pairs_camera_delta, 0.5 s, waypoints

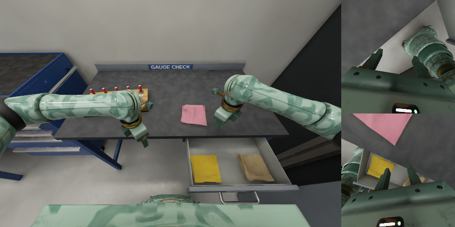R 225 48 521, 3 62 79, 75 -53 39, 44. L -132 101 489, 0 62 79, 64 61 -47, 80. Base. Head 0 52. Camera 1343, 0 -62 -79

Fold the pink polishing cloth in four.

R: position x=-120 y=-72 z=+62 rotation rx=+2.0 ry=+22.1 rz=+23.1 grip=+5 | L: position x=+0 y=+0 z=+0 rotation rx=+0.0 ry=+0.0 rz=+0.0
